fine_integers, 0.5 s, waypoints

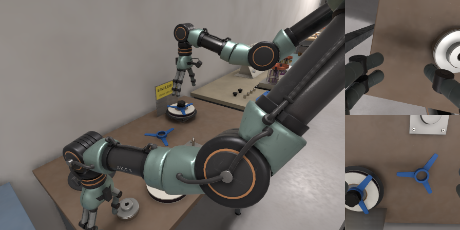R 607 -130 1115, 0 0 -100, 0 100 0, 126, tips 0 -75 146, 12 74 147, -12 74 147. L 504 429 924, 0 0 -100, 14 -99 0, 47, tips 0 34 145, 12 -30 147, -12 -30 147. Base. Camera 135 592 1424, 54 -71 -46, -80 -59 -3
60666,-12957,111532,3,-31390,29,12610,0,-7487,14559,1151,7361,14675,-1151,7361,14675,50393,42857,92436,-31310,-2156,-56,4707,0,3429,14519,1152,-2988,14657,-1151,-2988,14657,0,0,0

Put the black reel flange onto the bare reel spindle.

60477,-12930,111648,1,-31403,17,12610,0,-7487,14560,1151,7360,14675,-1151,7360,14675,50277,42860,92497,-31311,-2153,-57,4627,0,3327,14505,1151,-3183,14692,-1152,-3183,14692,4032,-711,-256
